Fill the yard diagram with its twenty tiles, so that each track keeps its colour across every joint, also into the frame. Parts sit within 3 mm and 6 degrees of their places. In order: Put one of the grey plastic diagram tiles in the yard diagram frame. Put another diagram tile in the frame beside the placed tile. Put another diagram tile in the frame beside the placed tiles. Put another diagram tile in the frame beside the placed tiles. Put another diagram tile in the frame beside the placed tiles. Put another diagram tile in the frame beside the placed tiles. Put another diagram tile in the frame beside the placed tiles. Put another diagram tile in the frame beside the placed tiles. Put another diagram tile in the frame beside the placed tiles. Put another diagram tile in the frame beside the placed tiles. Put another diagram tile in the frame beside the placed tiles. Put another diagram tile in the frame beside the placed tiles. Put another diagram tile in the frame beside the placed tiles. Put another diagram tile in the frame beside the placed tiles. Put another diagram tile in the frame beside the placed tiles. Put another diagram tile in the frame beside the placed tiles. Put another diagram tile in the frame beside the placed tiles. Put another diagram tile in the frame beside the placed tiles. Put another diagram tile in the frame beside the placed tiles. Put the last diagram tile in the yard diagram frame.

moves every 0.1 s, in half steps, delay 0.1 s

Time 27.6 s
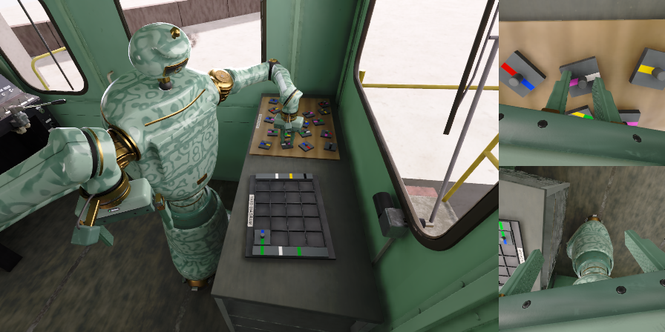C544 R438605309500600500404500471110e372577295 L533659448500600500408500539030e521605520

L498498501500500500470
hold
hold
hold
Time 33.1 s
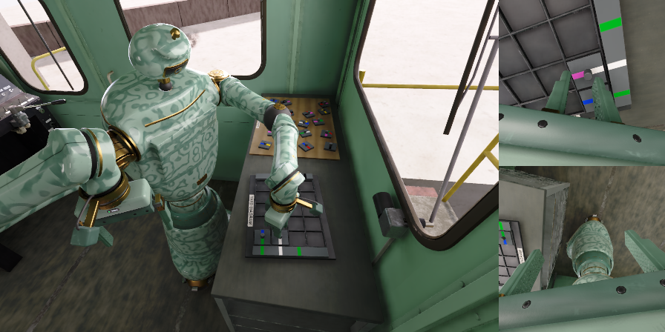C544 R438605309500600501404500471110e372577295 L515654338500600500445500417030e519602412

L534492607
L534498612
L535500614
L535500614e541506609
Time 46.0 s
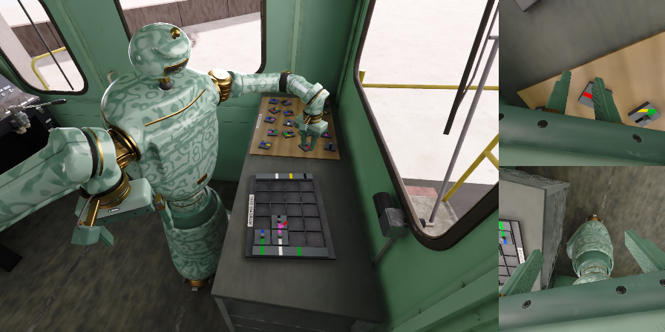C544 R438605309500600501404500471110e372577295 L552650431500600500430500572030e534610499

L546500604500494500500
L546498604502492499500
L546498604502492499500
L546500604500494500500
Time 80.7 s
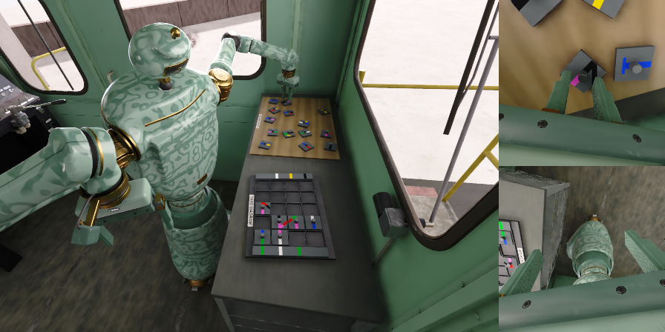C544 R438605309500600500404500471110e372577295 L543656542500600500427500568030e474580543

L498514501
L500508500
hold
hold
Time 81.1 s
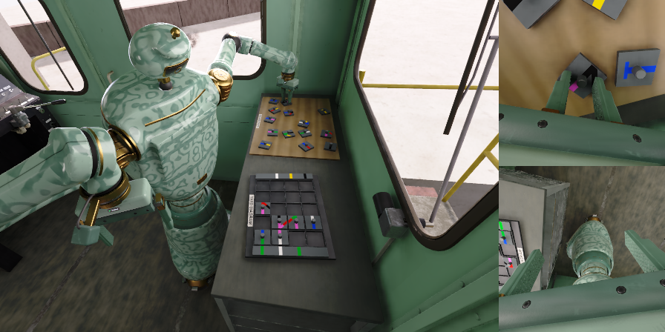C544 R438605309500600500404500471110e372577295 L543659541500600500427500568030e475581543

L498498501500500500470
hold
hold
hold
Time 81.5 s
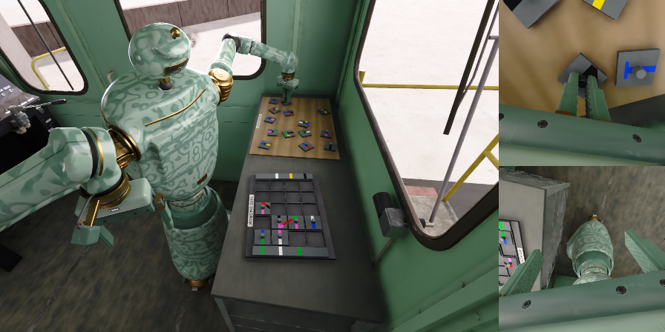C544 R438605309500600500404500471110e372577295 L543659542500600500427500568011e475581543

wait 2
L500488500
L498474496
L496456476500496500500
L493448450500494500500
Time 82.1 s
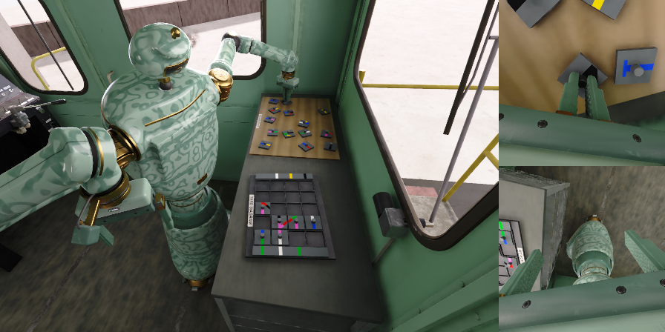C544 R438605309500600500404500471110e372577295 L543657541500600500427500568011e474580543

L490460423500488500500
L488478403498482501500
L487490392498480501500e514482492
L486496388498480501500
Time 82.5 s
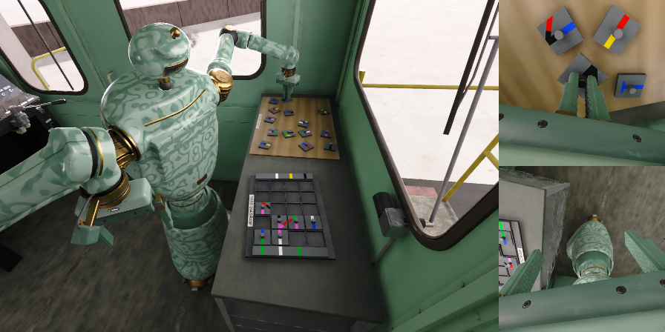C544 R438605309500600500404500471110e372577295 L541648526500600501421500562011e473573541

L484500389498480501500
L484500389498480501500
L486500388498480501500
L486502388498480501500e557510490
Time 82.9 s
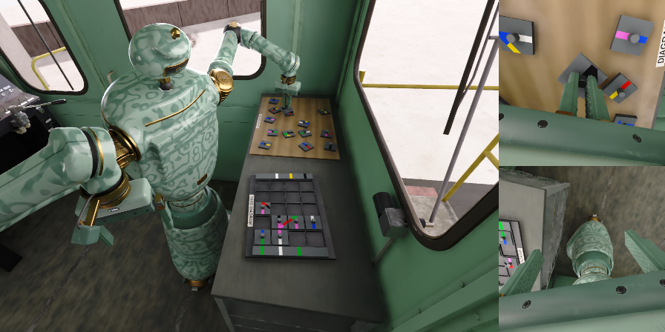C544 R438605309500600500404500471110e372577295 L538648503500600501413500549011e479570539

L486502388498478501500
L484500389497478499500
L484500389498480501500
L485500391496480502500
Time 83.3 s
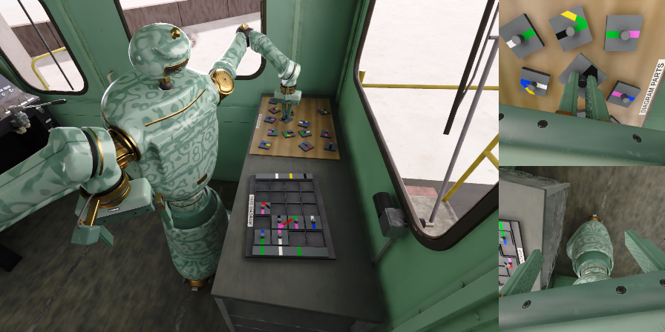C544 R438605309500600500404500471110e372577295 L535648480500600501406500535011e494573535

L485500402498482501500e590610471
L485500415499482503500e587660460
L486500419498482501500e580680434
L488500407500482500500
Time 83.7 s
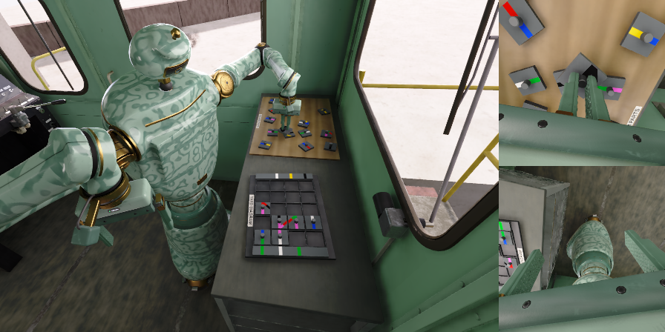C544 R438605309500600500404500471110e372577295 L532648461500600501403500524011e512596528

L486500395500482500500
L485496386501482497500e577526383
L481498388499480498500e565496389
L483498392500478500500
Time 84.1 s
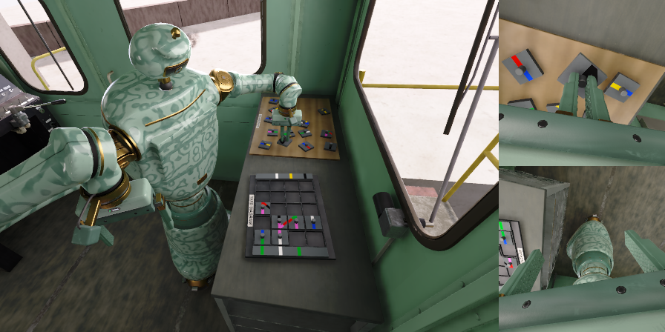C544 R438605309500600500404500471110e372577295 L529648440500600500401500511011e529616505

L483498392498478501500
L481498392498478501500
L480500391498478501500e520500386
L480500391498478501500e509502387
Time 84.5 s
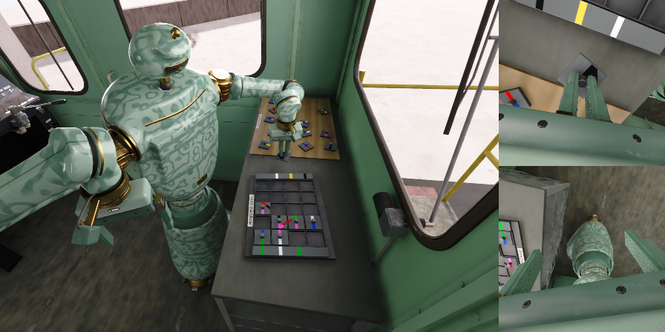C544 R438605309500600500404500471110e372577295 L525648414501600501400501494011e539614481

L481500392498478501500e502500390
L481500392498478501500e493498394
L480502391498478501500e485498397
L480502391496478502500e477498399
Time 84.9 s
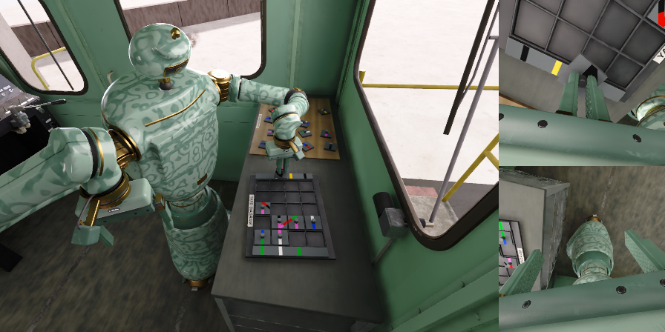C544 R438605309500600500404500471110e372577295 L522648394501600502402501481011e540613456

L482506394496478502500e472502405
L484514404498478501500e467508416
L487522425497480499500e467516434
L491526456497486499500
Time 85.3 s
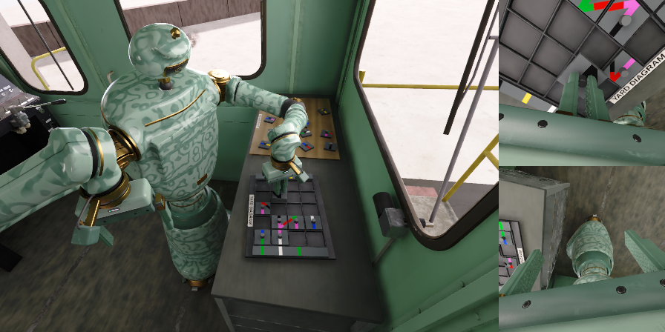C544 R438605309500600500404500471110e372577295 L518649371500600501406501466011e534612435

L497524484496492502500
L501516497
L503506501
L501502502500498500500
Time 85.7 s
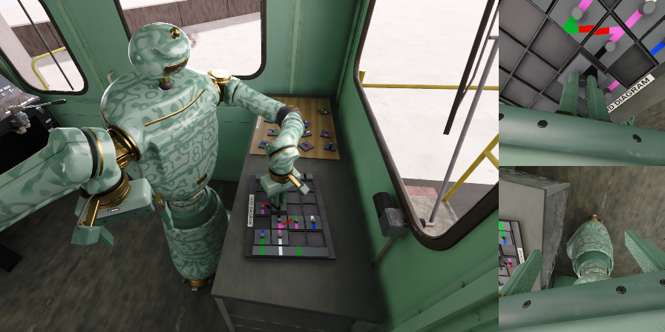C544 R438605309500600500404500471110e372577295 L516654362500600500409500458011e530616431

hold
hold
L500506500
L497514499
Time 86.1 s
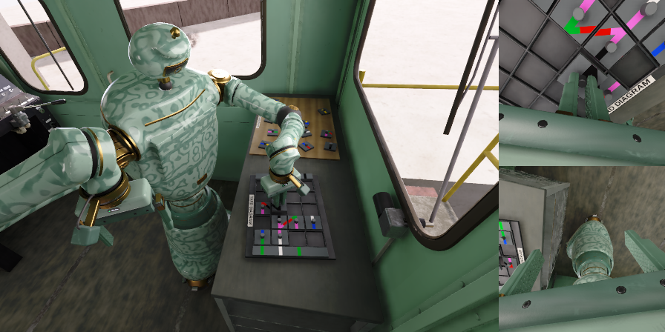C544 R438605309500600500404500471110e372577295 L516654362500600500409500458011e530616431

L497516499
L500516500
L500514500
L498512501
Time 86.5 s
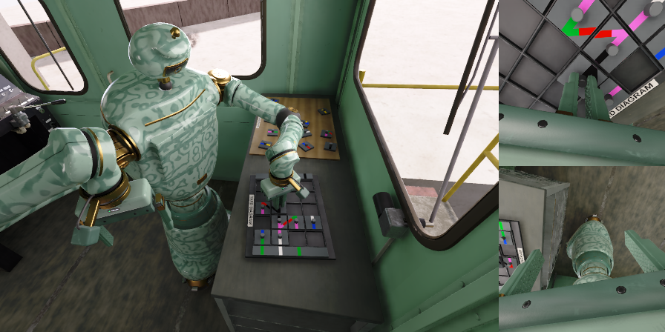C544 R438605309500600500404500471110e372577295 L516657362500600500409500458011e530618431

hold
L501502502
hold
hold
L500500500
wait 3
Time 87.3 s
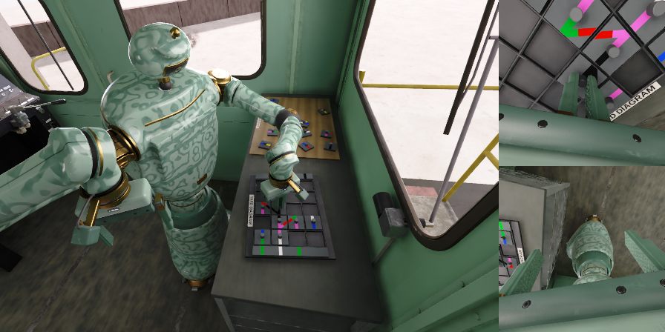C544 R438605309500600500404500471110e372577295 L516659362500600500409500458011e529619431

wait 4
L500500500500500500519
hold
hold
L498498501
L498496501
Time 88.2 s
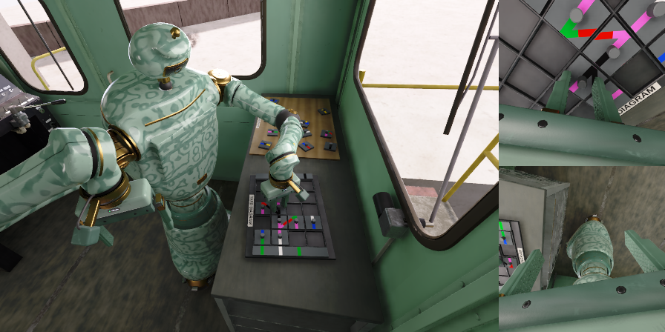C544 R438605309500600500404500471110e372577295 L516659362500600500409500458030e529619431

L501486502
L501476508500502500500
L505466531500506500500
L509462555500512500500
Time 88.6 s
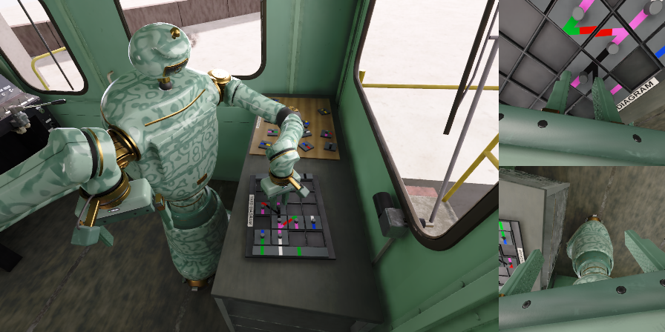C544 R438605309500600500404500471110e372577295 L516656363500600500409500459030e530617431

L515472579500522500500
L518484597500530500500e530504587
L520494605501536502500e525514596
L520500605503536501500e517512599
